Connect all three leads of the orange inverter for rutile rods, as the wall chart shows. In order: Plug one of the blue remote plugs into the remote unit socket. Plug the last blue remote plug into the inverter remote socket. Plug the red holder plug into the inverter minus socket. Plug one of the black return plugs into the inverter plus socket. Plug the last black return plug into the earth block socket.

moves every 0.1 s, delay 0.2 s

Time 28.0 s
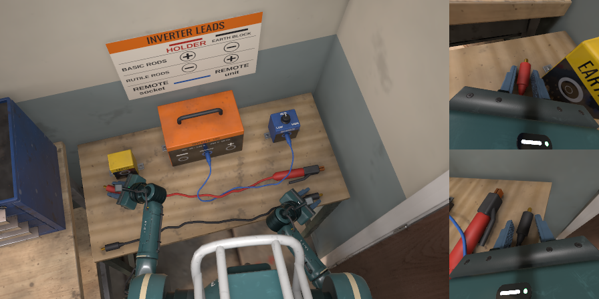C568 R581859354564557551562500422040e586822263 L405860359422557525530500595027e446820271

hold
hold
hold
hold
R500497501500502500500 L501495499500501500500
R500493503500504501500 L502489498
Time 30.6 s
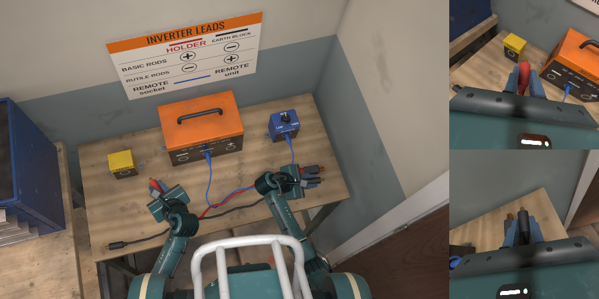C568 R580849364580556522514518403021e567817283 L453814348454557568583501556021e446822256

L525542522500513500500
L520542523500511499500
L514540523500509499500
L510536523500507500500
R500500500500501500500 L506528521500504500500
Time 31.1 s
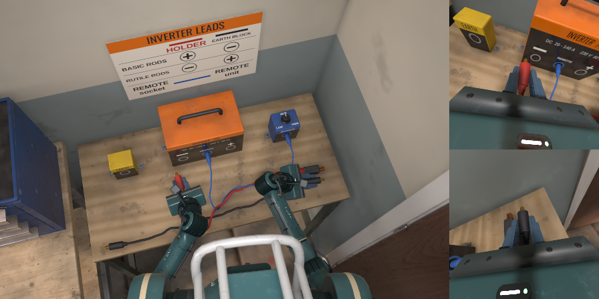C568 R581849364580556522514517403021e568817283 L468837360474558577595500532021e442822257

L503519517500503499500
L501511512
L500506507
L500502503
hold
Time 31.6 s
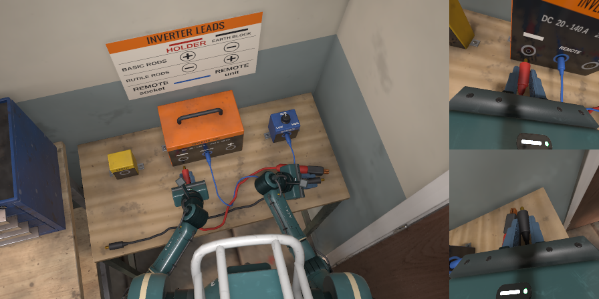C568 R580849364580556521514517402021e567817283 L470848369480558579597500525021e442821262

L500500500
hold
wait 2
L500499502
L499500505
L498500509
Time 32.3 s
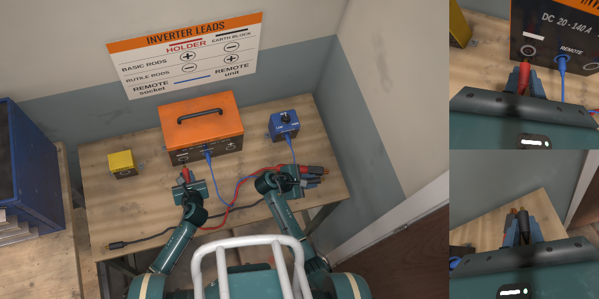C568 R580849364580556521514517402021e567817283 L471849370480558579597500525021e443821263

L498500511e504500507
L498500512
L498500513501500500500
L497500513
L497500512500500500500
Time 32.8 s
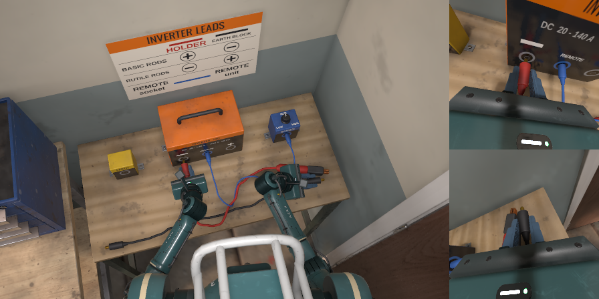C568 R580849364580556521514517402021e567817283 L470849375480558579597500525021e444821266

L496499513
R500500501 L495499514
L495499517
L495499516
L494499518
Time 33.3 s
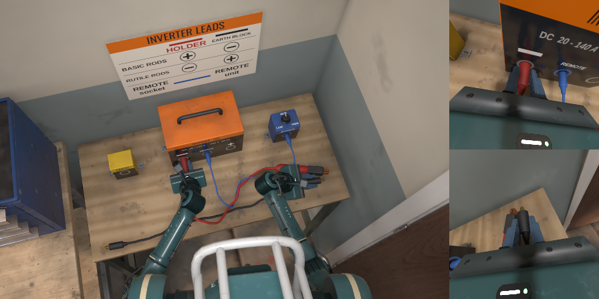C568 R581848364580556521514518403021e567817284 L469849379480558579597500525021e444820271

hold
L495499514
L497499508
L498499503
L500499498
L500499497
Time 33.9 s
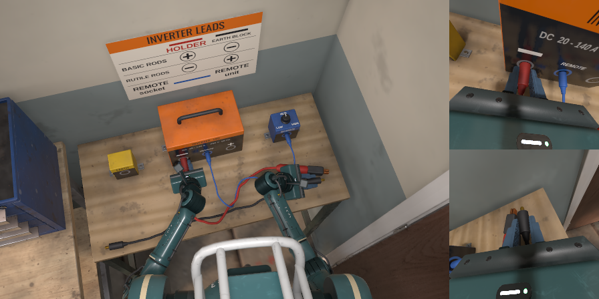C568 R581849364580556521514518403021e567817284 L469849379480559579597500525021e444820271

hold
hold
hold
L500499498501500500510
hold
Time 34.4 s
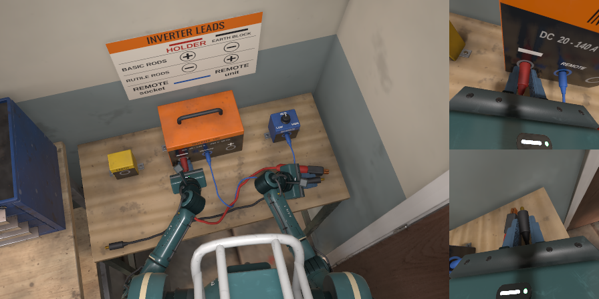C568 R580849364580557521514517402021e567817284 L469849379480558579597500524021e443820270

hold
R500500500
L500499499
L501496497
L501491493500499501519
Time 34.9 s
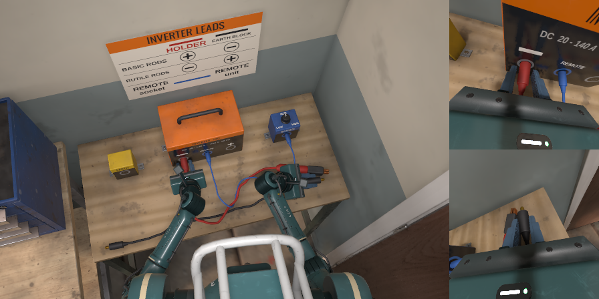C568 R580849364580556521514517402021e567817284 L469849379480557580597500524031e443820270

L500486490500497501500
L497482485500495500500e505503490
L491479479499492500500
L485479474500488500500
L478480471500485500500
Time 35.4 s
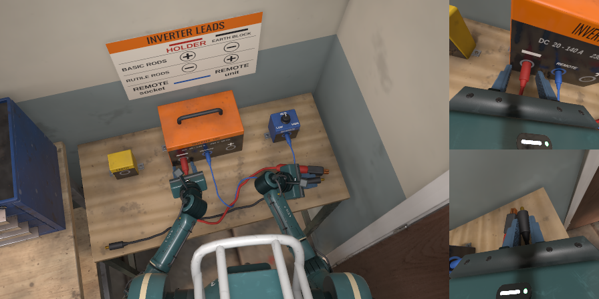C568 R580849364580556521514517402021e567817284 L468842373476557578595500530050e444821267

L474483469500483500500
L472486467500483500500
L471491466500482500500
L471495465500482500500
L471498464500482500500
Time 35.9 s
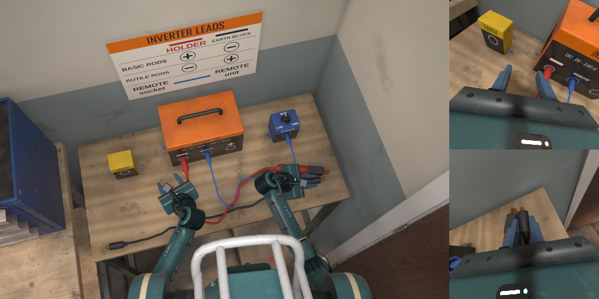C568 R580849364580556521514517402021e567817284 L454832355453557567581500558050e446822255

L470501464500482500500e505500476
L470504463500482500500
L471506463499482500500
L471508464499482501500
L472511465500482501500
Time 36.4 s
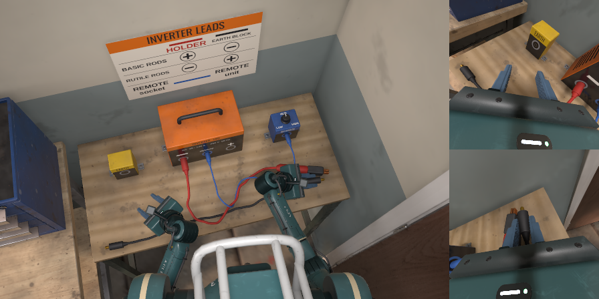C568 R580849364580557521514517402021e567817284 L439833337435558550561499579050e447822245

L473515465500482500500
L474518465500482500500
L477520468500483500500
L480519473500485500500
L484515479500488500500
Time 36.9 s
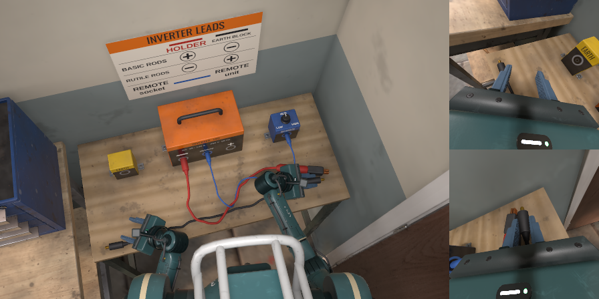C568 R580849364580556521514517402021e567817284 L425840319422557526532500595050e448820234

L490509486500492500500
L495505492500496500500
hold
L499501499
hold
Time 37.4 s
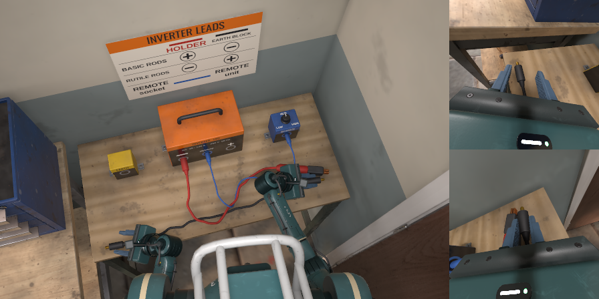C568 R580849364580556521514517402021e567817284 L419846310419557514517500599050e450819229

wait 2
L498503501500499500500
L495507501500499500493
L491513501
L489517500499499499500
L489520500
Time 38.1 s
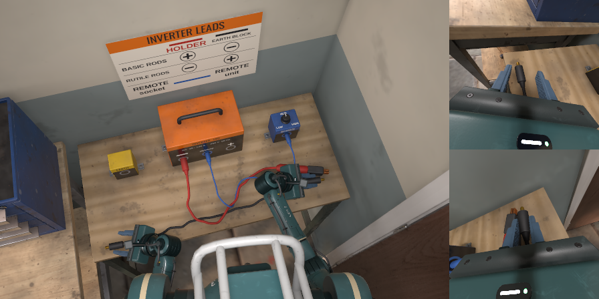C568 R580849364580557521514517402021e567817284 L417848310419557513516500599043e449819230

L490520501500499500500
L493518500
L497513500
L500508500
L500505500
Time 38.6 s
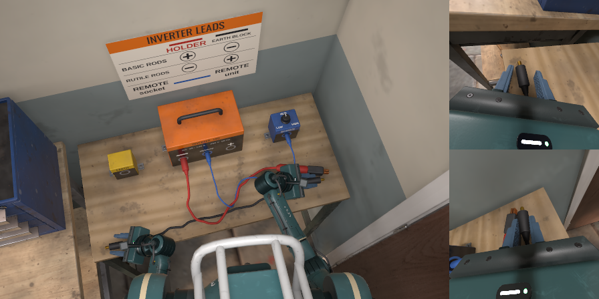C568 R580849364580556521514517402021e567817284 L412857311419557511514500599043e448819230

L500503500
hold
hold
L500500500500500500460
L500500500500500500460
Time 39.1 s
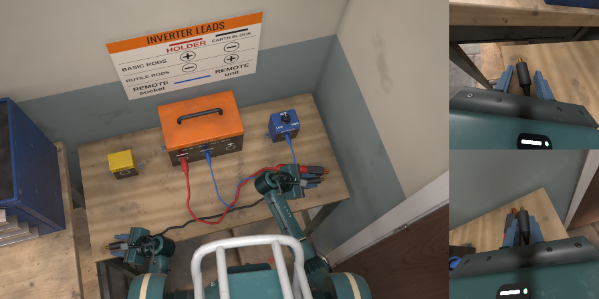C568 R580849364580556521514517402021e567817284 L412860311419557512514500599043e448819231

L500500500500500500460
hold
hold
hold
hold
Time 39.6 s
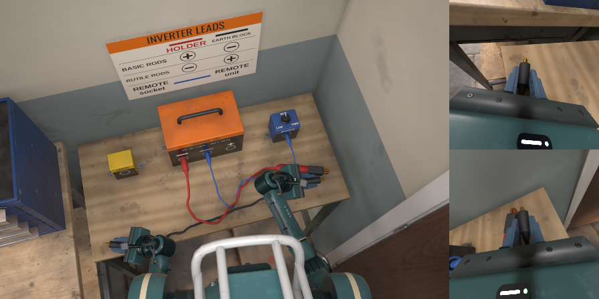C568 R580849364580557521514517402021e567817284 L412860311419557512514500599021e448819231

hold
R499495500500499499500 L500497499
R497489499500497499500 L500493499500501500500
R494480500500494500500 L500485500500502500500
R489474501499491499500 L500478501500503500500
R483472503499487499500 L501470504500504500500
R479473505499484498500 L501464506500506500500
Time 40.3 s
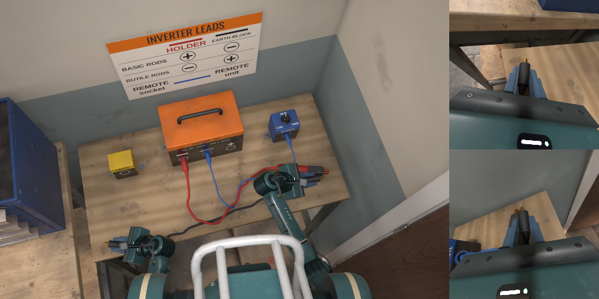C568 R578842364578556527520517404021e568818282 L413855311419558513516500599021e447819230

R477478506499482498500e501502495 L502463510500508501500
R475484507499482498500 L502464513500510501500
R474490508499482498500 L503469516500512500500
R475495507499482498500 L503476518500513500500
R475498506498481499500 L503483520500514500500
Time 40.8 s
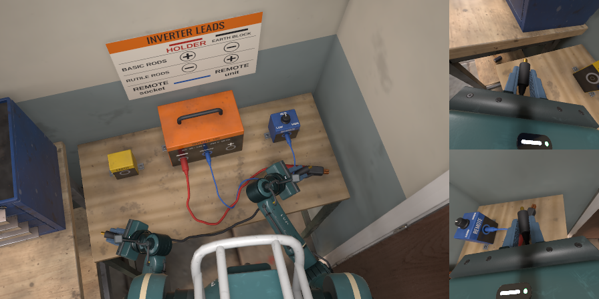C568 R566831367569554548549514414021e569819280 L413837316422557524530500595021e443818230

R474498506498481499500 L504489520500515500500
R474498506499481498500 L504493520501515500500
R474499505499481498500 L504496520501516500500
R474500505499481499500 L504498519500516500500
R474500505499482499500 L505499519500515500500
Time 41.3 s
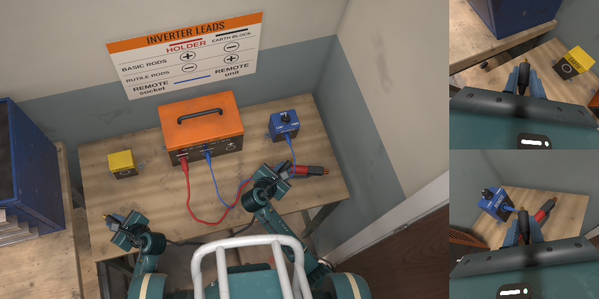C568 R553830371551553568576510436021e572820279 L415830326431558544554500584021e434816232

R475501504499482498500 L505500519500515500500e485493501
R474502504499481498500 L505502519500516500500
R474505504499481499500 L505505519500516500500
R474508504498482499500 L505508519500515500500
R473511504498482498500 L505511519500515499500
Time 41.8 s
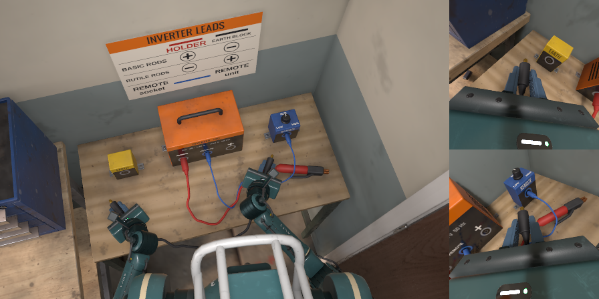C568 R539830373527554580593506465021e577819279 L418831337447558562576501565021e425812233

R473514504499481498500 L505515519500516499500
R474516504499481499500 L505518520500516500500
R474518504498482499500 L505521519500515500500
R475521505498483498500 L503522518500513500500
R476522506499483498500 L502521517501511500500
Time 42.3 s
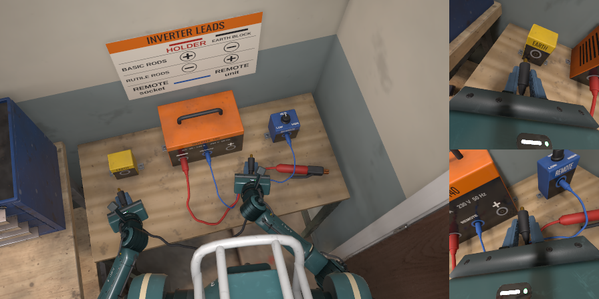C568 R525837376500555583600502498021e581818281 L421838347466558574591500541021e415807235

R479521506499486499500 L501517515500508500500
R484517507499490500500 L501513512500506500500
R490511506500494500500 L500508508
R495505505500497500500 L500504505
R498502502 L500501502500501500500
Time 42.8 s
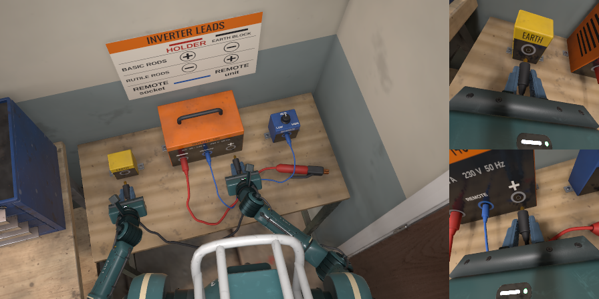C568 R514848380481557580597500523021e582815287 L421848355479557579597500526021e410805241

R499501500500499500500 Le501501500
hold
R500500500
hold
L500500500
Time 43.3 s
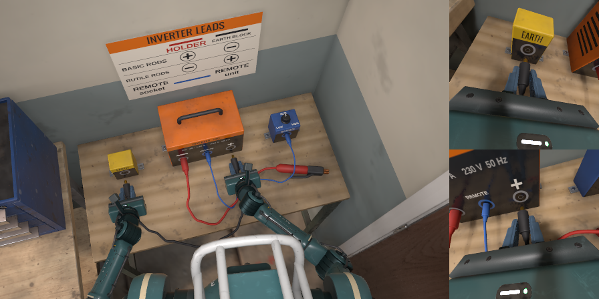C568 R513849380480557580597500525021e581815288 L421849356479557579597500525021e411806242

R500499500 L500500501
R500499502 L500500503
R499499505 L499500505
R498498509 L498501509499501499500
R497498512 L498501512500502499500
R497498513 L497501514
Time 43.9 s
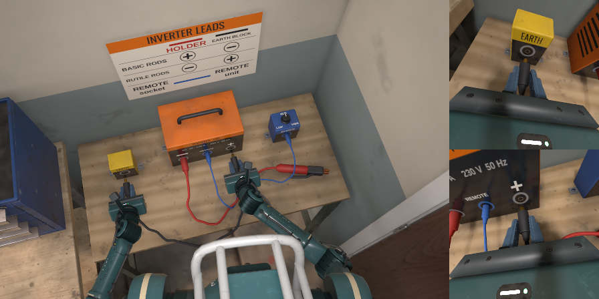C568 R513848382480557580597500524021e581815289 L421849358480558579597500524021e410806244

R497499513 L497501514500501500500
R497499513 L497500514
R497499513 L496499513
R497499513e490496507 L496499513
R497499515 L495499516
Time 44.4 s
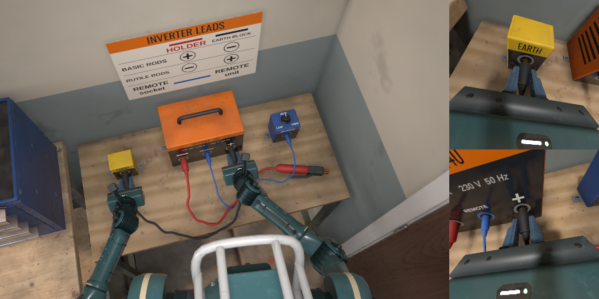C568 R511848388480557580597500524021e578813293 L420849365482558579597500523021e409806250

R496500517500500500500 L495499517
R496500518 L494499520
R496500519 L495499518
L495499518
R497500515 L496499513
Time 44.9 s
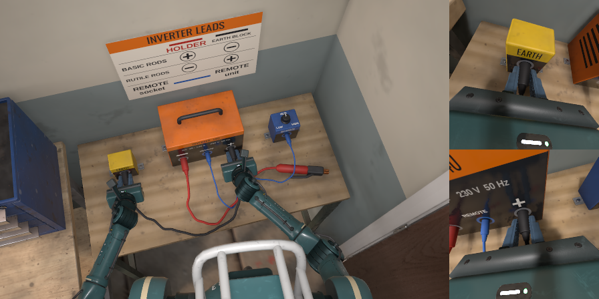C568 R510848390481558579597500524021e574811296 L419849367481559578597500523021e409805254

R498499509 L498499508
R500499503 L499499502e503503494
R501499499 L500499498
R501499498 L501499498
L501499498
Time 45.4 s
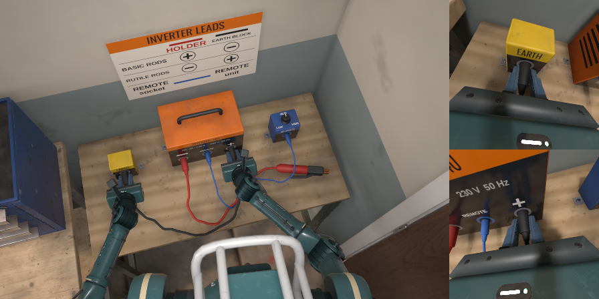C568 R510848390480558579597500524021e576812295 L419849367481559579597500523021e409805253

hold
hold
R501499498501500500510 L501499498501500500510
hold
hold
R500501500
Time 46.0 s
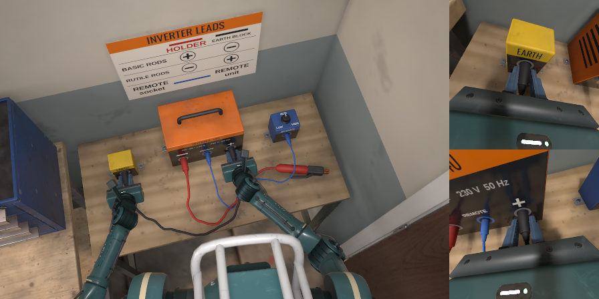C568 R511848390480557579597500525027e576812295 L419849367481558579597500523025e410806252

R500500499 L500499499
R501496497 L501495496
R502491494500500500519 L502489493500499500518
R502484491 L504481490500497500500
R503477488 L507474487500494500500
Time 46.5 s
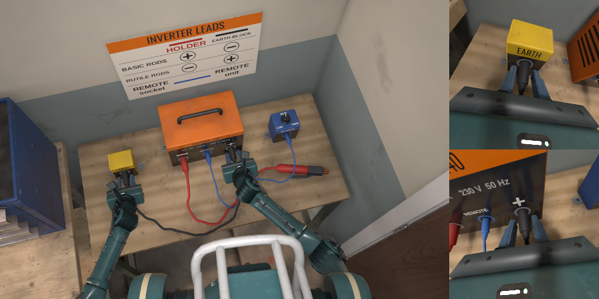C568 R511847389480557580597500525031e577812294 L419848366481558580597500523031e409806251

R504470484 L511468484500491500500
R505465480 L517464482500487500500
R506462477e510502494 L522463481500484501500e527520504
R507464476 L525467481500483500500e534524510
R507470475 L525473481500484500500e535522513
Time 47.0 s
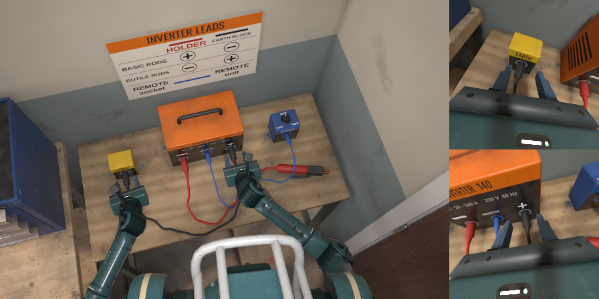C568 R513834382480557580597500525050e583813292 L424834358471557576593500536049e411807247

R506478479 L522481484500487500500e530517512
R504487485 L517489489500492500500e522511509
R502494492 L510495494500495500500e513506505
hold
hold
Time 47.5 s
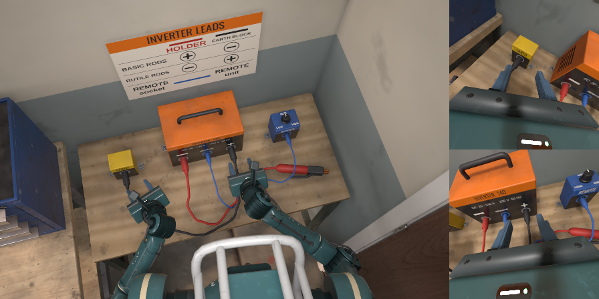C568 R516819370480557580597500525050e587814289 L436821349452557567581500558049e428817252

R500501500 L500501500
hold
hold
hold
hold
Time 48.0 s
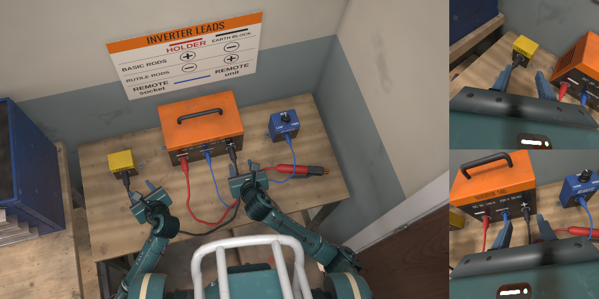C568 R516819369480557580597500525050e587814288 L437820348451557566580499560049e428817252

hold
hold
hold
hold
hold
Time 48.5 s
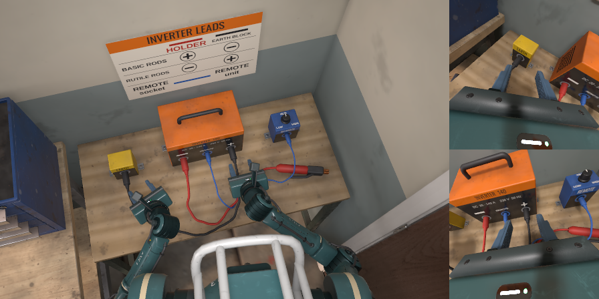C568 R516819369480557580597500525050e587814288 L437820348451557566580499560049e428817252

done
